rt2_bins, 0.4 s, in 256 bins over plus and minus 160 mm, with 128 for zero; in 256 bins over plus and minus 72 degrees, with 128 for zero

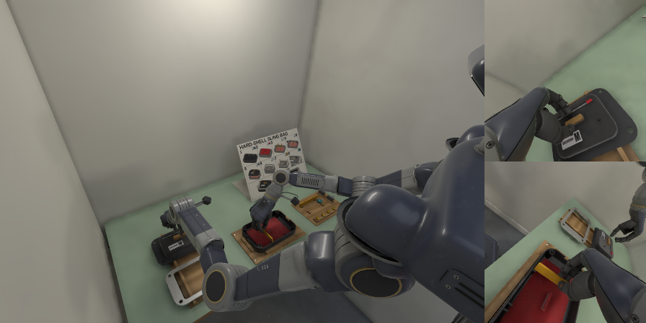R 516 44 864, 0 -8 -100, -2 100 -8, 0, tips 15 39 124, 24 53 125, 6 53 125, -10 43 56, -22 41 51. L 670 343 894, 0 0 -100, -100 -5 0, 20, tips 15 -30 124, 24 -64 125, 6 -65 126, -10 -40 66, -21 -39 60. Base. Camera 4 522 1623, 69 -49 -53, -57 -82 3

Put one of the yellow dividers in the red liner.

0 128 123 122 140 128 126 255 128 128 128 128 128 128 128 128 128 128 128 128 128 128 128 128 128 128 128 128 128 203 128 128 128 128 128 128 128 128 128 128 128 128 128 128 128 128 128 128
